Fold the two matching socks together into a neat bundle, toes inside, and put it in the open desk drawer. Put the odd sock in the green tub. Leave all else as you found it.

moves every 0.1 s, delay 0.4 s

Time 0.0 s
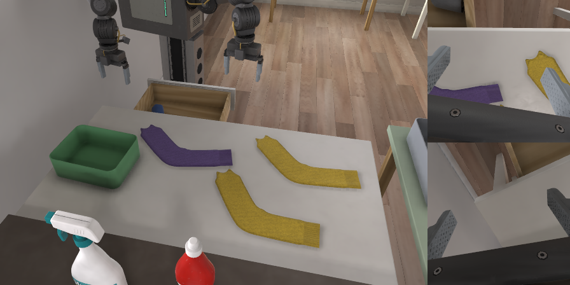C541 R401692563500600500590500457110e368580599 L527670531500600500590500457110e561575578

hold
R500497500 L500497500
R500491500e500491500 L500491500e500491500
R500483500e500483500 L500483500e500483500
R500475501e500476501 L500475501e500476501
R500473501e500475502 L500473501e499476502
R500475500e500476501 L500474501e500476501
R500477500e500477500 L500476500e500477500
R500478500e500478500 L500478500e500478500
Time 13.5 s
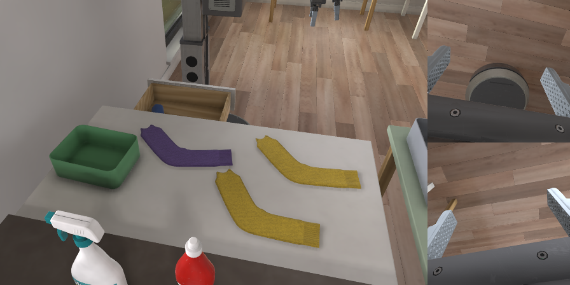C541 R621670661500600500519500598110e593558622 L657671682517598495475500403110e627580741

B550497423
B553497420
B555496416
R500501498 L500501498 B557496414
L499500499500501500500 B559495410
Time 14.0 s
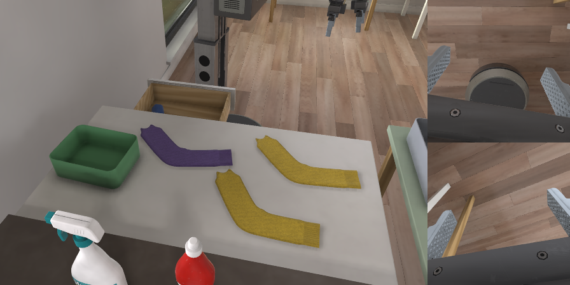C541 R635670631500600500540500592110e599558600 L675671643516598492455500411110e657580709

B560495410
R499499499 L498499499 B561494407
B562494408
B562494410
B562494410
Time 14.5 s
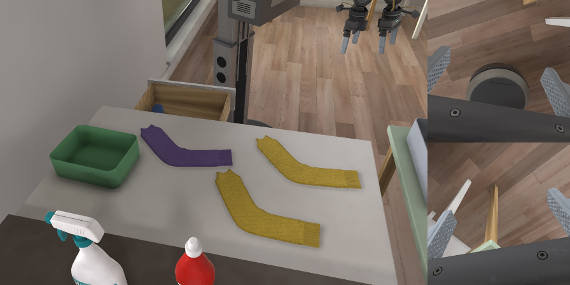C541 R643670586500600500565500576110e599558568 L684671586512598488430500429110e685580656

B562494410
B561494413
B560494415
B558494416
B555495422
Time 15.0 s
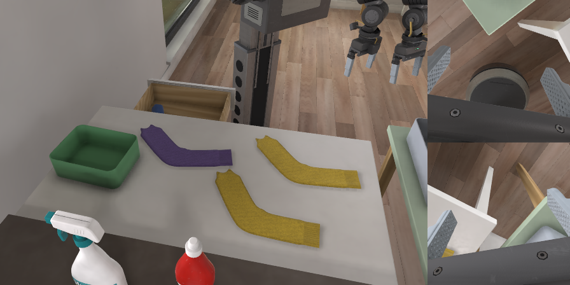C541 R635670537500600500586500550110e588558534 L674671524507598484411500455110e698580589

B554495424
L500499502 B552496428
B549496431
B545496436
B542496438
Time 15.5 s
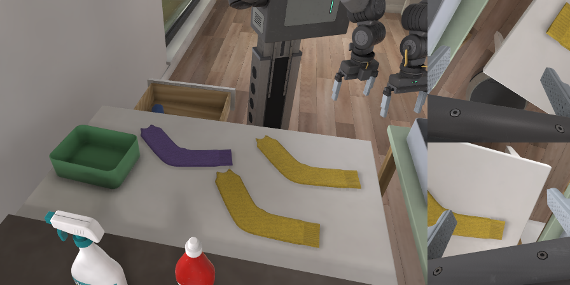C541 R614670495500600500597500522110e568558506 L647671471503599483401500484110e689580525

B538497446
R500499502 B534497454
B531498459
L502499501 B527498465
L502499501500499500500 B522498473
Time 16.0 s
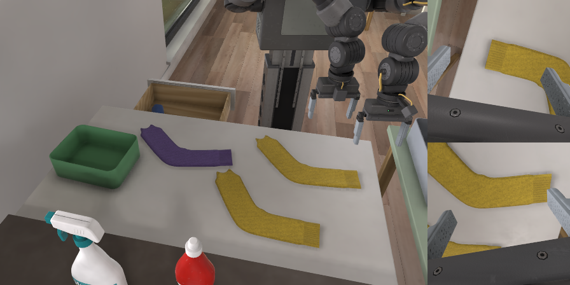C541 R588670468500600500600500498110e546558489 L614672436498599483400500509110e669580477

B517499478
B513499484
R502499501 L501499501 B508499490
B504499494
R501500501
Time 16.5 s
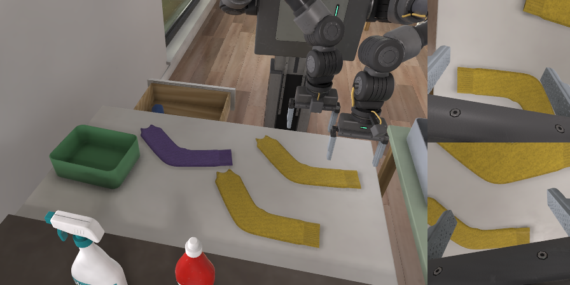C541 R571670455500600500599500483110e530558482 L592671419496599483403500522110e650580451

R500500501
hold
hold
hold
hold
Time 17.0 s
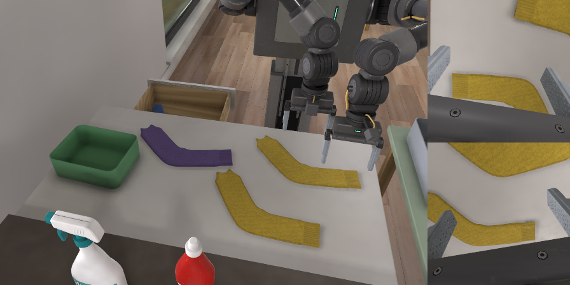C541 R568670452500600500598500481110e527558479 L589671416496599483403500524110e646580445

hold
hold
R493503501500518499497e483510493 L497507494500500500493 B500500500
R485507501501536498494e469517488 L493515488500501500487
R479510501501546498500 L490521484
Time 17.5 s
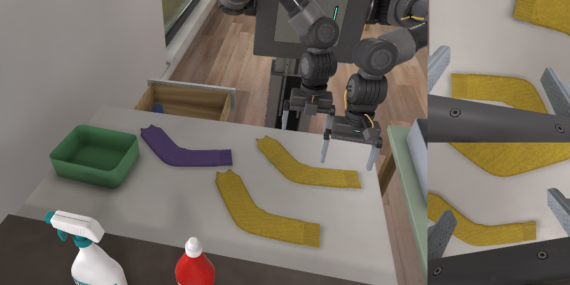C541 R568670452500600500598500481110e527558480 L588671416496598483403500525110e645580445

R479510500501546498497 L489520483500501500481
R481510502501547498500 L490520484
R482509503500546498497 L493519485499501500493
R482509502500546498500 L492519485
R481509501501546498497 L491519484499501500493
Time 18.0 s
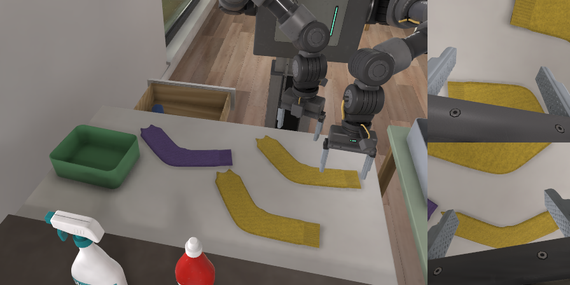C541 R562673453502600500579499438101e518563477 L585677412496599484403500526091e642584444

R481510501501546498500e476512499 L490519484
R480510501501547498497e476511500 L491519484500501500493
R481509501500547498500e477511501 L491519485
R481509501500546498497e477512501 L492518486
R481510501500546498500e479512501 L494512491
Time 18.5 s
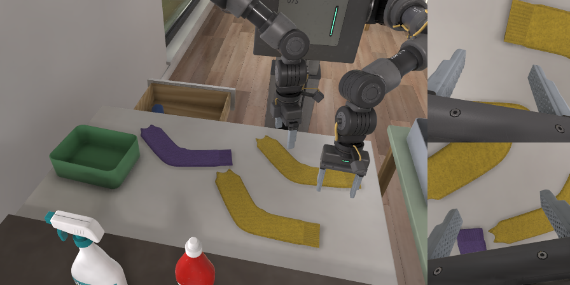C541 R553678454506600499510498401095e504570474 L581687404496598483404500527077e634592443

R481509501500546498497e482511501 L498504496
R480509501499547499500e486510501
R480509501498547500497
R480509501498546501500
R480509501498546501496
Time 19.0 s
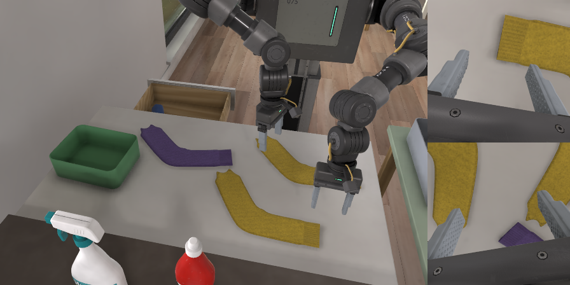C541 R543683454506600494435499424086e492576475 L577695398495599484404500528070e625601443

R479509501498546501500
R478510502497547501497e497507499
R479510502497547501500
R480509502498546501497
R480509502498546500500 L500500500
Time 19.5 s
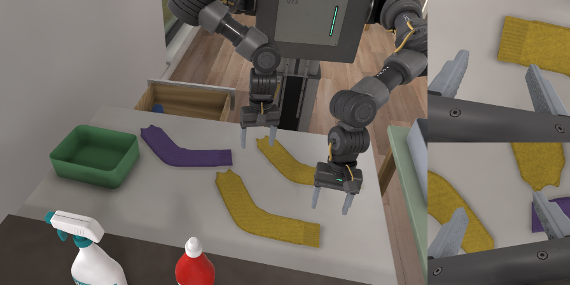C541 R533687455499599488400498494079e486582475 L577695398495598483404500528070e625601443

R479509503498546500497
R479509503498547501500e495509500
R481508502498543501500e497507500
R488506502498529501500
hold
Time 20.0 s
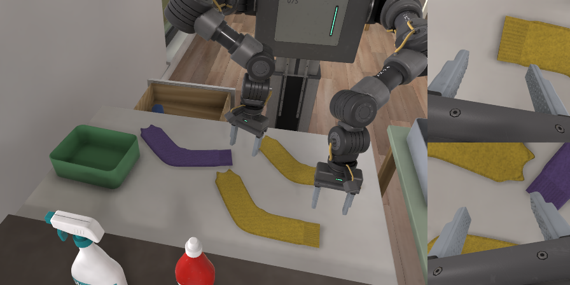C541 R522692456488599490427498568070e483587475 L577695397495598483404500528070e625601443

hold
hold
R496513498501500497488 L496513498501500500489
R492527497503500493476 L491527496501501500477
R489535496503500491500 L488536495502501499500
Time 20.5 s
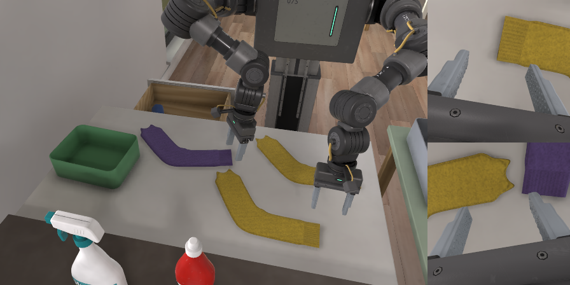C541 R516695457483598494468500595070e481590475 L577695397495598483404500528070e625601443

R489535495503500491477 L487534494501501499474
R490533496502501492500 L489532495501500500500
R492531497502501493500 L492530496501500500500
R496523498 L496524497
R498517499 L498517499
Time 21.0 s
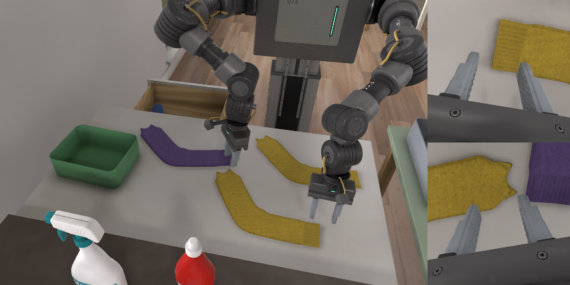C541 R513705455492600497468500595039e475597477 L574705396496599485404500529040e619608445

R500513500e499515501 L499513499
R500512501e499516501 L500512500
R500508501e499511501 L500508500
R500503500 L500503500
hold
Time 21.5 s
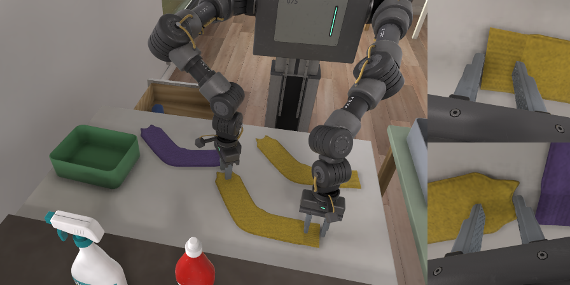C541 R510718454500600500469500595036e470609479 L571717394496599487404500529036e608622450

hold
R501502497501500500490 L497502501500500500490e496504502
R502501494501500500490 L494501502500500500490
R503501491501500500490 L490501503500500500490
R504501490500500500490 L490501503500500499490
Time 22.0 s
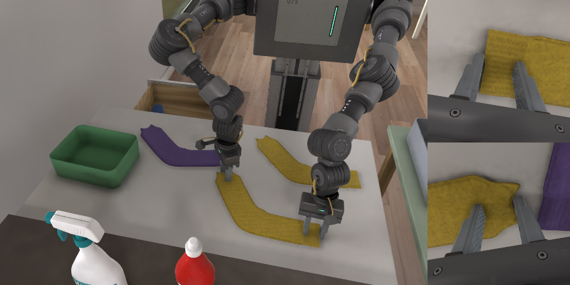C541 R510720454500600499469501595036e469613480 L571720394496599486404500529036e607625451

R503501493500500500490 L492501503500500500490
R501501497500500500492 L497501502500500500492
R500500499500500500492 L500500500500500500492
R501496499500500500492 L500496499
R501480498500500500493 L498480500500500500495
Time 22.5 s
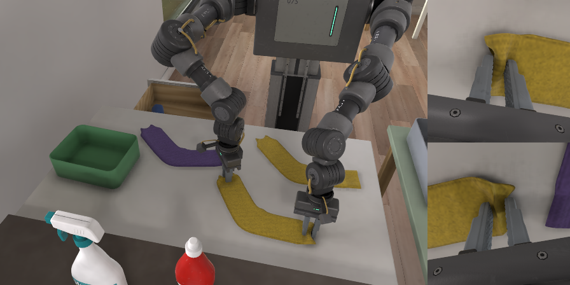C541 R511720451500600500469500595016e471613478 L567720395496599486404500529015e603627453

R502466496 L497465501
R501471497 L497470501500500500500
R501487500 L499487502
R500498500 L499499501
R500501499501500500495
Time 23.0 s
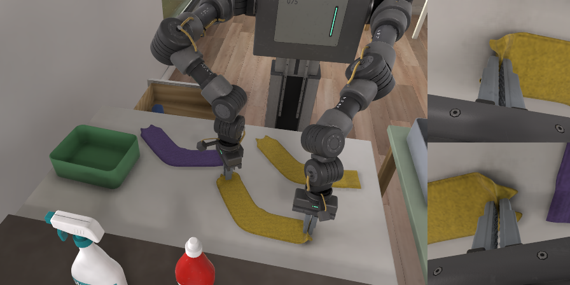C541 R511715450500600500469500595005e471611478 L566715396496599486404500529004e604624452

hold
hold
hold
hold
L500500500
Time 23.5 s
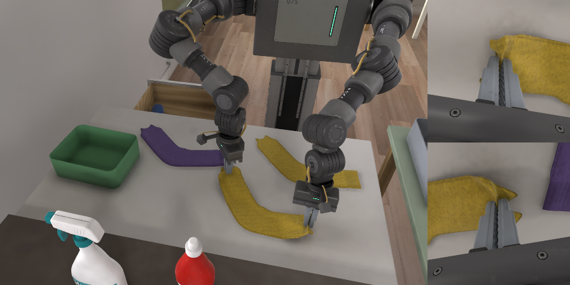C541 R512710449500600500469500595002e470606479 L565710396496599487404500529004e606618450

hold
hold
hold
R504479505500498500500 L503480506501499500500
R509460510500497500500 L506460512503497499500
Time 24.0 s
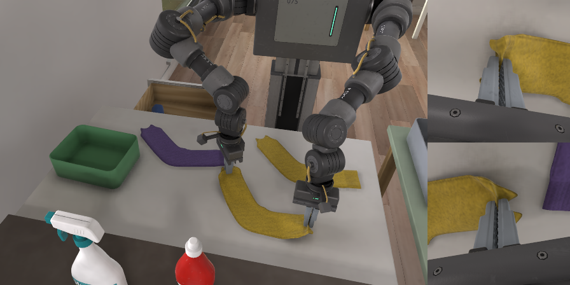C541 R512710449500600500469500595002e471606478 L566710396496599487404500529004e606618450

R515450514499496500500e499462504 L512449517504496499500
R518456518500496500500 L517455523504496499500
R519467518500496500500 L523467526504496499500
R520478519501496500500 L528478529505496499500
R523487520501496500500 L533487533505496499500
R526491523501496500500 L537491536505496499500e548482495
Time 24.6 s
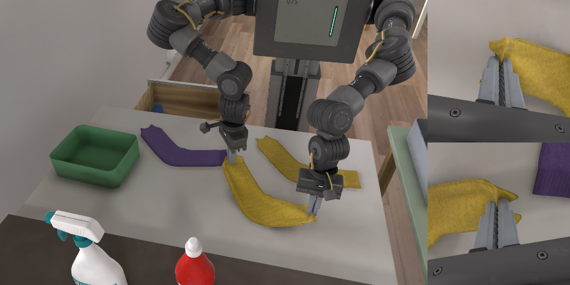C541 R515698452500600500466500594002e470597480 L568697400497599489403500526004e613607447

R528493525500496500500 L539494539505496499500e546481498
R526494524500496500500 L538494538505496499500
R517496516500497500500 L525496526503497499500
L511499511
hold
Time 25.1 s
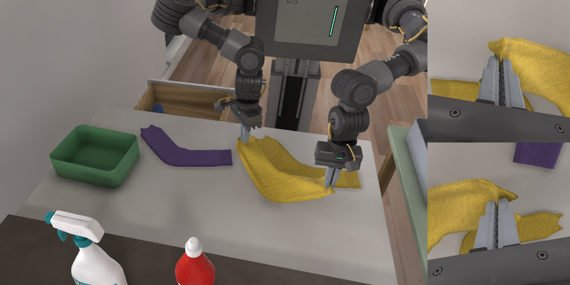C541 R526687462500600500460500591002e474589479 L582687414499600495402500520004e634596442

hold
hold
L501500501
hold
hold
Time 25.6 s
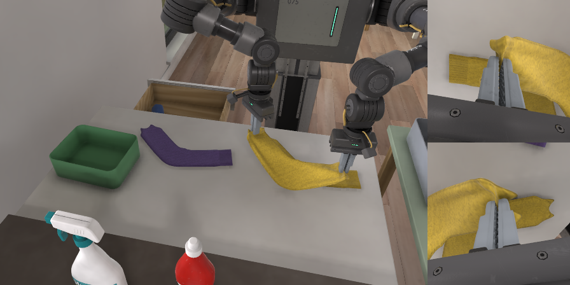C541 R533685469500600500456500590002e480588476 L592685425500600500401500516004e646592442

hold
hold
hold
hold
hold
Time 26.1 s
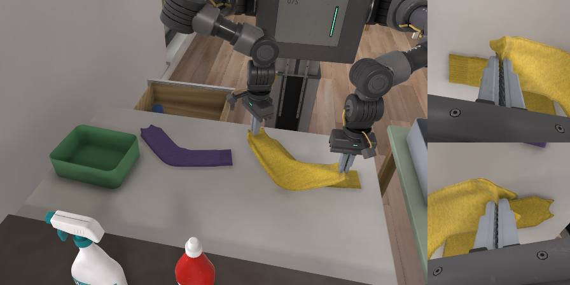C541 R533685469500600500456500590002e480588476 L592685425500600500401500516004e646592442

hold
hold
R509509513 L509508513
R517517525 L518517526
R523523533e526518486 L524523533
